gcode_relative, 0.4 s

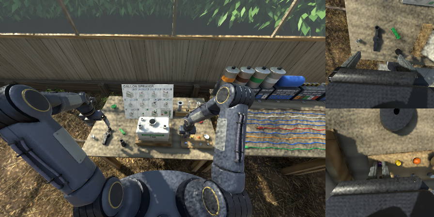R 440 -172 26, 0 0 -100, -3 -100 0, 12. L 439 416 195, 0 0 -100, 0 -100 0, 110. Base. Head 0 49. Camera 51 1 797, 66 0 -75, 0 -100 0

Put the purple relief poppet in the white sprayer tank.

T1 G91 G1 X0.5 Y0.3 Z2.4 A0.0 B-0.1 C0.0 S9.8
